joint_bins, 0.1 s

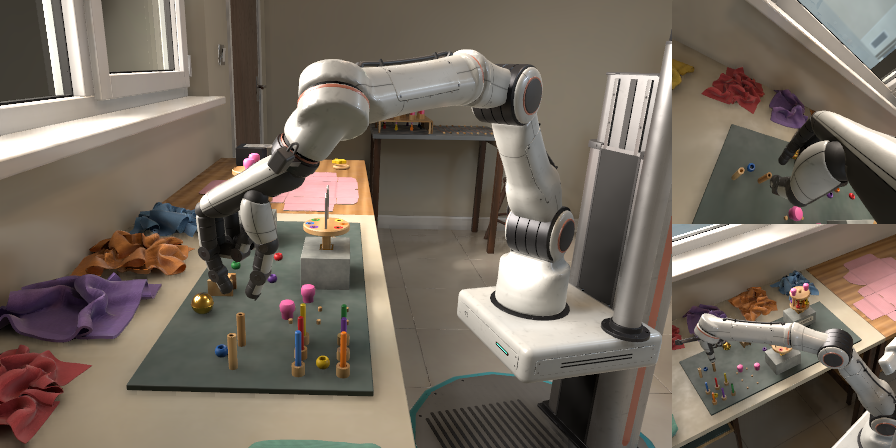R joints -30 29 66 -60 85 48, 718 247 107, 0 0 -100, 82 -58 0, 9, tips 22 44 177, 22 89 178, 9 62 105, -14 57 94, -30 55 84. Torso joints 244. Base. Camera 745 937 410, -23 -93 -30, -97 23 1

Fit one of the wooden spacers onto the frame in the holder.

128 129 129 128 127 131 7 128 129 128 128 128 128 128 128 128 128 128 128 128 128 128 128 128 128 128
